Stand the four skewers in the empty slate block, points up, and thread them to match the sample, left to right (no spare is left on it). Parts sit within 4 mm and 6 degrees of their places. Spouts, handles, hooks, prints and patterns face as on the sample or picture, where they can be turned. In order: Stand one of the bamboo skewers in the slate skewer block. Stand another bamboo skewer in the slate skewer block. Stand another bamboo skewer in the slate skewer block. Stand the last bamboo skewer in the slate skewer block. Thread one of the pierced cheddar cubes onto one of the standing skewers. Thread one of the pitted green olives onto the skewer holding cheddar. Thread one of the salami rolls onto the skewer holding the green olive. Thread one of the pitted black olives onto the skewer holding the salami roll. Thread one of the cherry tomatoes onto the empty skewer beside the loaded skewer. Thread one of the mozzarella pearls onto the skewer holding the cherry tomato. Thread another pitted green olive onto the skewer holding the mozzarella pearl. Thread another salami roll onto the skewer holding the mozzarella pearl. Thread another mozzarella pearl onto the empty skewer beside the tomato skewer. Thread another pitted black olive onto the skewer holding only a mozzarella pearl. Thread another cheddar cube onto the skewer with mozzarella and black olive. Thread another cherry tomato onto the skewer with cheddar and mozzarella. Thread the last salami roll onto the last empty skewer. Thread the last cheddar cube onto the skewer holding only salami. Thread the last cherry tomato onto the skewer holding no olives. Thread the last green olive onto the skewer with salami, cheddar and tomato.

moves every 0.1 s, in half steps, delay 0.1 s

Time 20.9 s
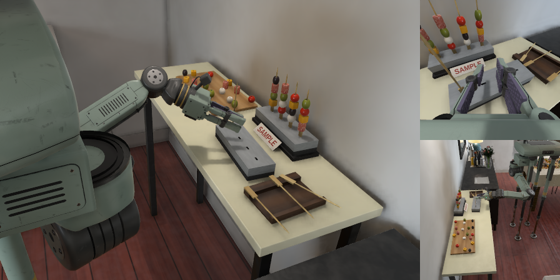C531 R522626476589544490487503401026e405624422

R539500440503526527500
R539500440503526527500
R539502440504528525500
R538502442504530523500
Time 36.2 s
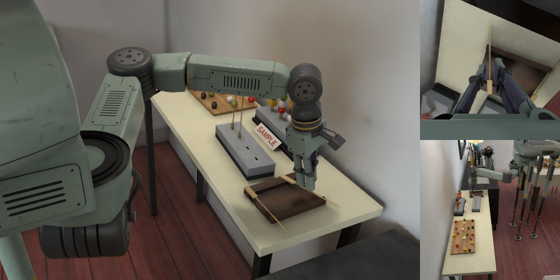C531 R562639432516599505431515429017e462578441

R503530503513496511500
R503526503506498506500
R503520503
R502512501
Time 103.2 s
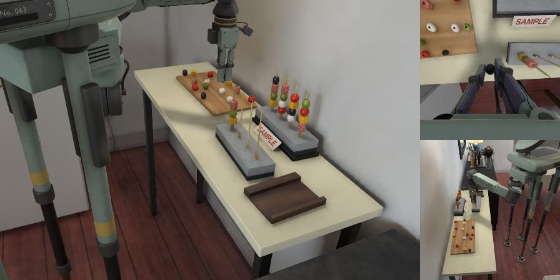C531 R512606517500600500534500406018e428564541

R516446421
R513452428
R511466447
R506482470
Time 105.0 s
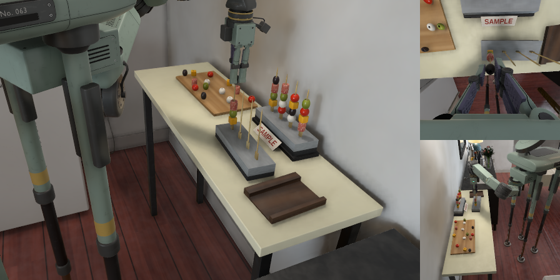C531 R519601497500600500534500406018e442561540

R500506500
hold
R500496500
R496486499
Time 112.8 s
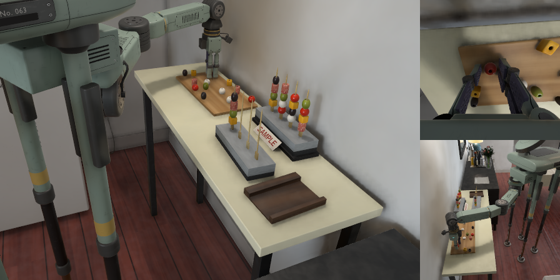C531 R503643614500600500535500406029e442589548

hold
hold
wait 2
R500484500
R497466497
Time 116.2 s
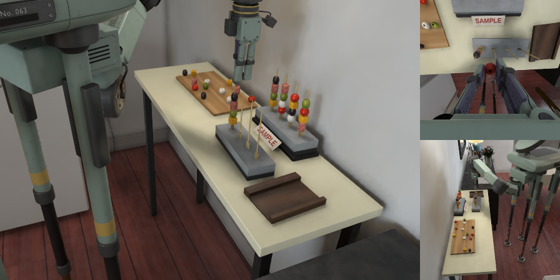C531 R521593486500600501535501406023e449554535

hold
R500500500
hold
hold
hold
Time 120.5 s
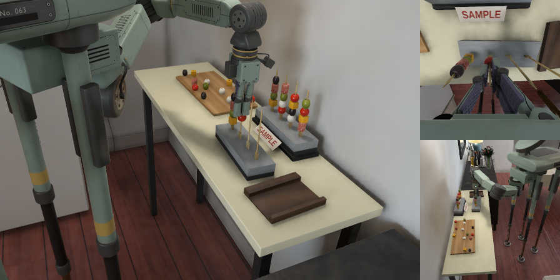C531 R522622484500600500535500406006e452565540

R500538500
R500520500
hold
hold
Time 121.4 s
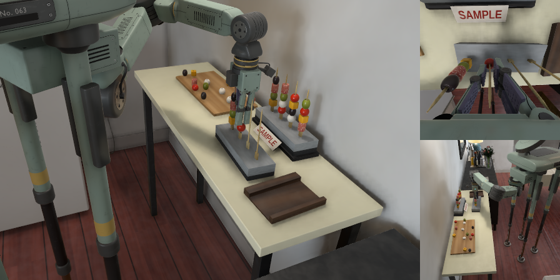C531 R526624485500600500534500406015e454566540

R548494562
R519502588500500500519
R494504600
R480508601
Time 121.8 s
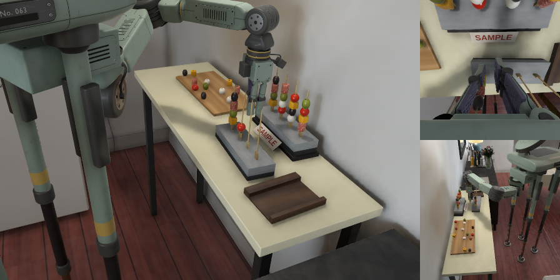C531 R532623502499600500534500406025e451569542

R476510600
R476510602
R475508597
R476508602
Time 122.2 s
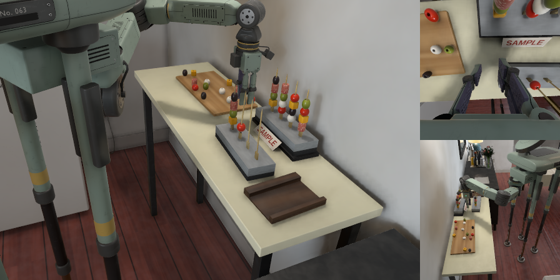C531 R526625524500600500534500406034e439573545

R476508600
R476510600e466522507
R476510600
R477510598
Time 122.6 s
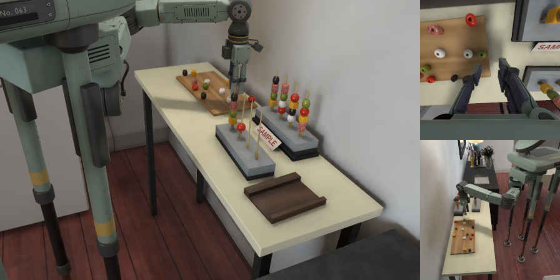C531 R521627545500600499534499406034e431577546

R477508598
R477512598
R480520591
R481526580
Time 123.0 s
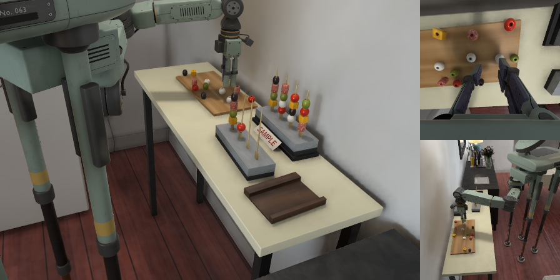C531 R516630566500600499534499406034e429580547

R487526555
R495522526
R499514508
R499506502
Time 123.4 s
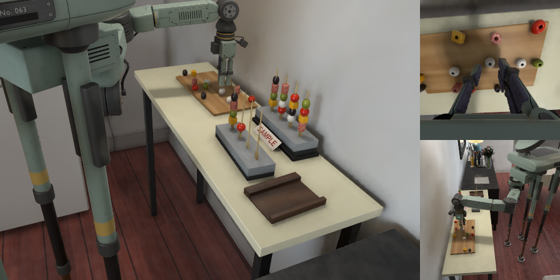C531 R514635574500600500534500406034e428583547

R500502500
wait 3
R500500500
hold
hold
R500510500
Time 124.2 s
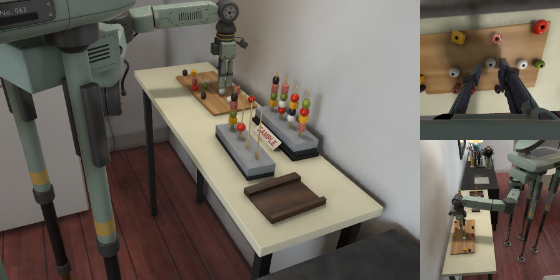C531 R514635574500600500534500406034e428583547

R498520499
R498528499
R500532500
R501528498
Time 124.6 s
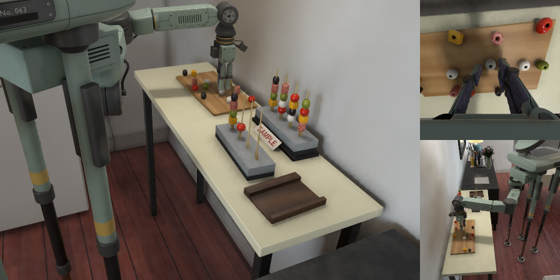C531 R514640574500600500534500406034e428585548

R501520498
R500510500501502498500
hold
hold
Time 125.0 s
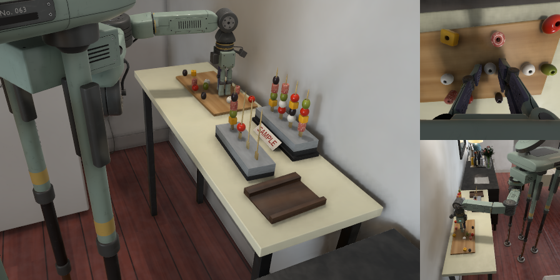C531 R514644574500600500534500406034e427587548

R500498500500500500487
hold
R500500500
hold
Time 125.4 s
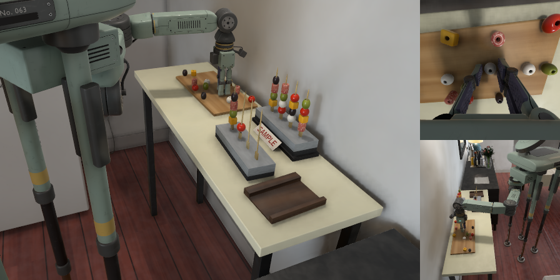C531 R514643574500600500534500406024e427587548

hold
hold
R500486500
R498466499
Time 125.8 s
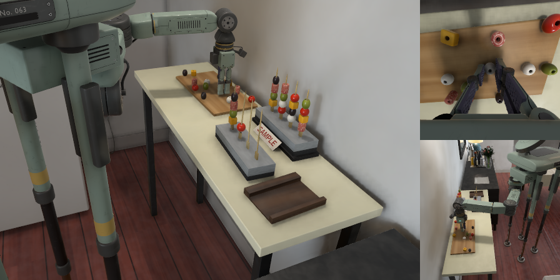C531 R514642574500600500534500406022e427586548

R494436494
R488414485
R488404468
R491408448
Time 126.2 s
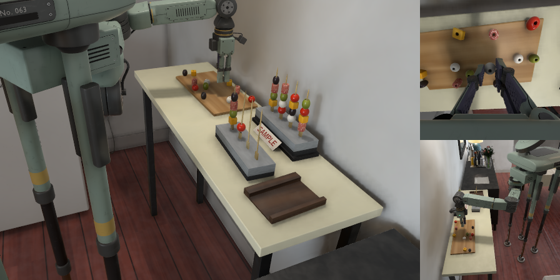C531 R512625570501600500534500406022e425578546

R497422431
R502434418
R506444407
R508454403e507474492
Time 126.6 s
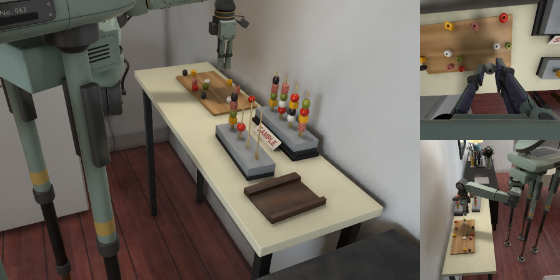C531 R512610553501600501534501406022e424569543

R510462395
R513468394
R515474395
R516476391
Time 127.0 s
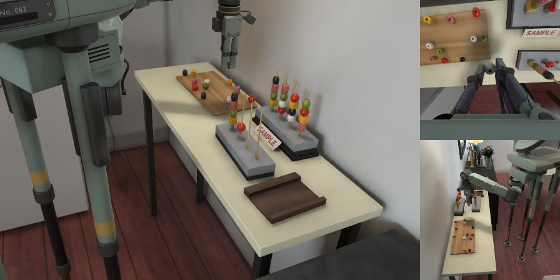C531 R515603530501600501534501406022e427563541

R515476395
R515476395
R513476394e548486492
R514474392e559498496
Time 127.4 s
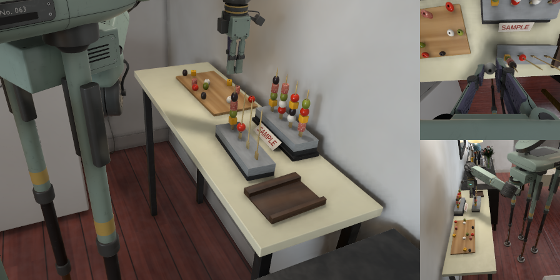C531 R518598508500600501534501406022e435557538

R515476395e563494491
R513478405e567500492
R510484431e553504494
R505492462
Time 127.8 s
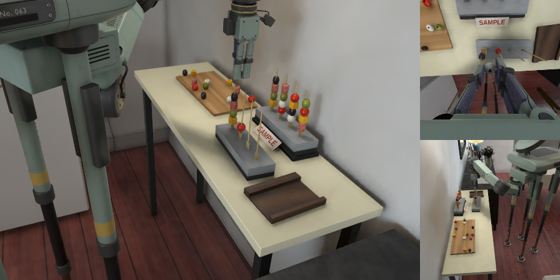C531 R521593488501600501534501406022e448556537

R503496480
R502498490
hold
hold
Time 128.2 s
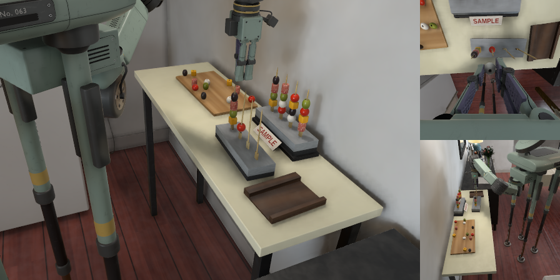C531 R521593485500600500534500406022e450555536

hold
R500500500
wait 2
R506508500
R513516498
R518524498
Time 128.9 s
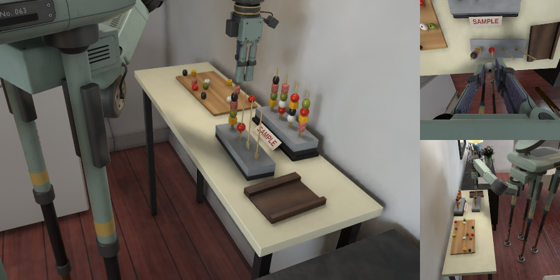C531 R523594485500600500534500406022e451556536

R518528498
R511528498
R504524499
R500520500
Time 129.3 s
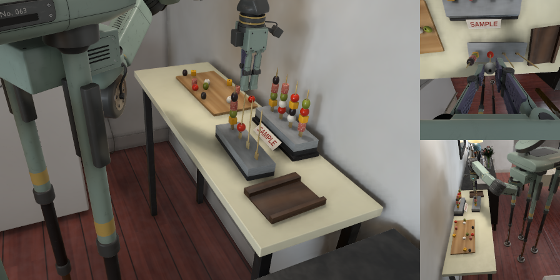C531 R525600485500600500534500406022e453558536

R500516500500498500508
hold
hold
R500500500
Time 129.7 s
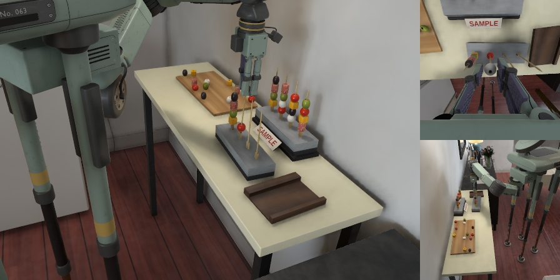C531 R525602485500600500534500406030e453558537

R500498500
R496488499
R492476497
R492472497
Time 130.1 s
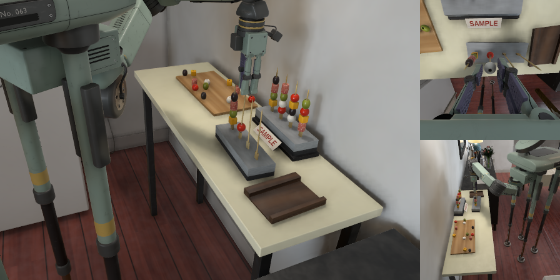C531 R524600484500600500534500406030e453557536

R494478498
R498488499
hold
hold
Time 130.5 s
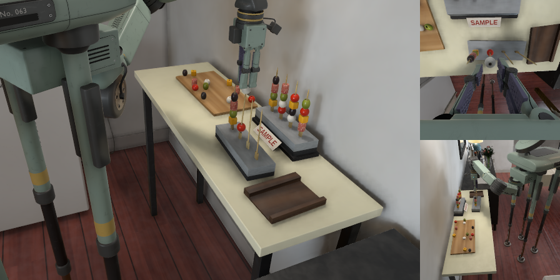C531 R524597484500600500534500406030e452556536

R500500500500500500478
hold
hold
hold
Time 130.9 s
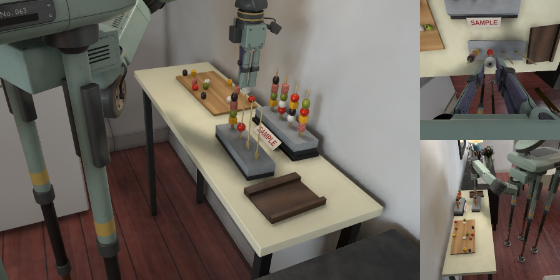C531 R524597484500600500534500406015e452556536

hold
hold
hold
hold
R500508500
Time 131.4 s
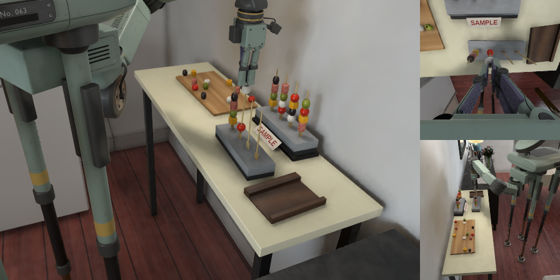C531 R524597484500600500534500406006e452556536

R498518499
R496530499
R492542497
R492562497
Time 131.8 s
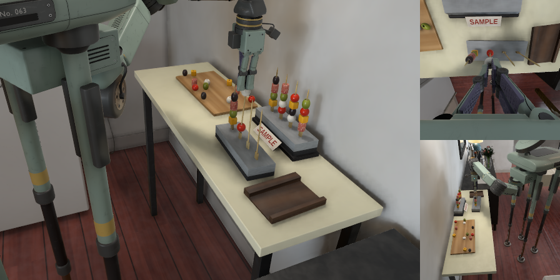C531 R523602484501600501534500406006e452558537

R494580498e501538520
R496586501e504542518
R498582499e503534514
R500562500
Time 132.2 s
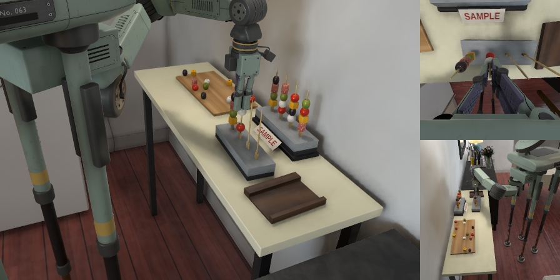C531 R522618484500600500534500406006e452565540

R500538500
R498518499
R498510499
hold
